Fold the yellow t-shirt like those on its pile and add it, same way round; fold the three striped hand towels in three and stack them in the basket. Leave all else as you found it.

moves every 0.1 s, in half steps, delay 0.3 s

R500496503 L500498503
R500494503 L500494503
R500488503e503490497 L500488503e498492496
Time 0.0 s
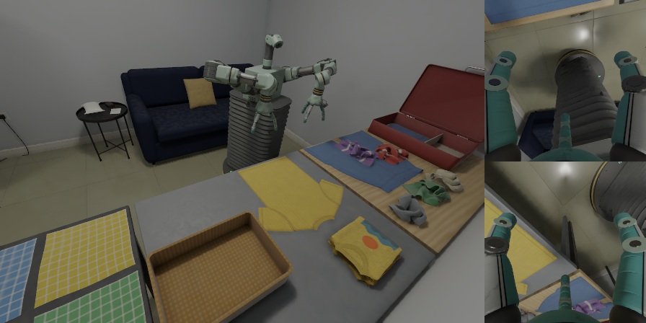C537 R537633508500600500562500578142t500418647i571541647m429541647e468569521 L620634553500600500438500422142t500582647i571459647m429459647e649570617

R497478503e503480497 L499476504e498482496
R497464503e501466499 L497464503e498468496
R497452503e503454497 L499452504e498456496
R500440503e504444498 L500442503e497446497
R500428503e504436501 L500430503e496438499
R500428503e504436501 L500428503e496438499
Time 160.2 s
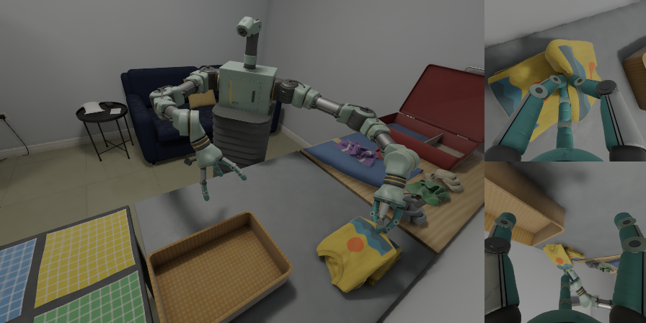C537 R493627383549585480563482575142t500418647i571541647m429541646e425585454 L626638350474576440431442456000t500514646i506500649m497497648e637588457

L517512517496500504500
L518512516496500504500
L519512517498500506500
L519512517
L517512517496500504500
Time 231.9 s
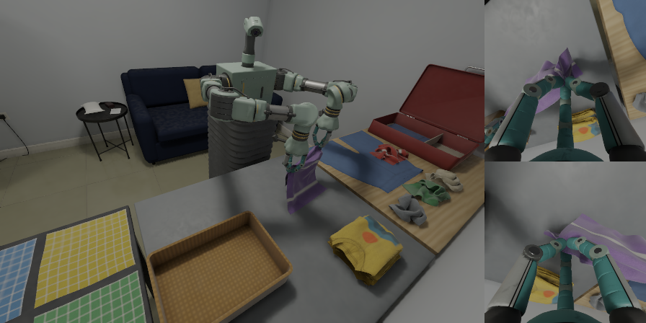C537 R559631414500600500585500553002t500494648i508506648m492506648e489566412 L600623453500600500585500553002t500508647i508494648m492496649e637578512

R470534549 L462556558
R474550538 L469562547
R482562529 L475570537
R485568526 L477572533
R486570525 L478574531
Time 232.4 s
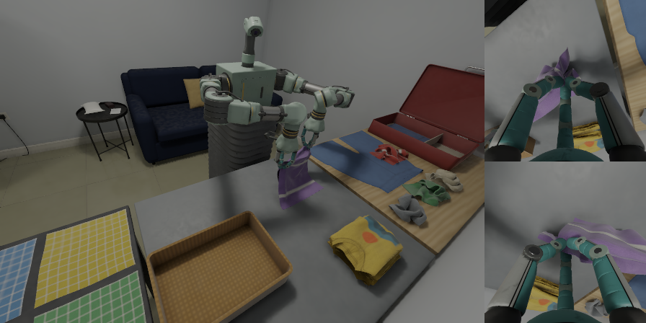C537 R553635424500600500585500553002t500494648i508506648m492506648e484569410 L592633466500600500585500553002t500508647i508494648m492496649e639587516

R486570525 L478572531
R486570525 L479574532
R486570525 L479572532
R486570525 L479574532
R487566523 L478570531
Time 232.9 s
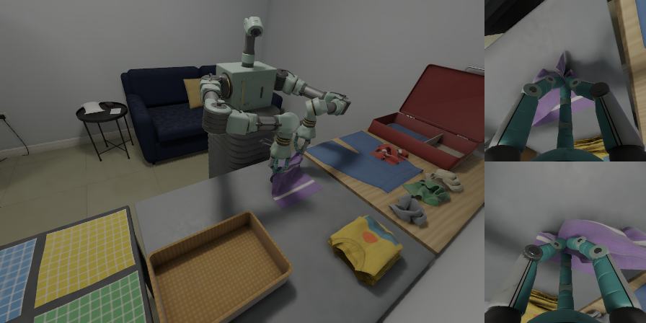C537 R550648429500600500585500553002t500494648i508506648m492506648e484578409 L588647472500600501585500553002t500508647i508494648m492496649e639597519

R490548518 L483550522
R492528512 L490528515
hold
hold
hold
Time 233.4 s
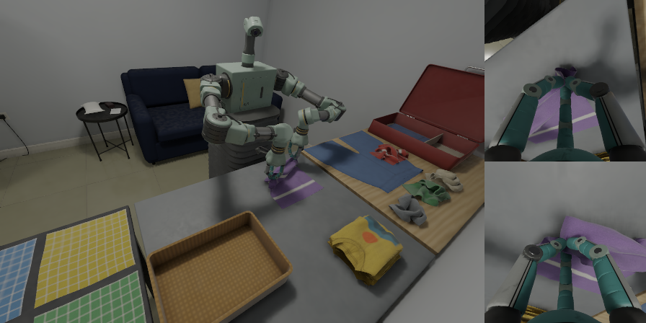C537 R548661433500600500585500553002t500494648i508506648m492506648e483587410 L585661478500600501585500553002t500508647i508494648m492496649e638607522

hold
Rt500529479i467480468m534479468 Lt500473481i465522467m536520466
Rt500511490i484489485m517489485 Lt500490491i482512484m519510483
Rt500489497i506502496m494502496 Lt500510498i506499496m495496495
Rt500481499i514507499m485507499 Lt500518500i515493498m486491498
Rt500479500i516509500m483509500 Lt500519501i517492499m484489499
Rt500486501m486508502 Lm486491502
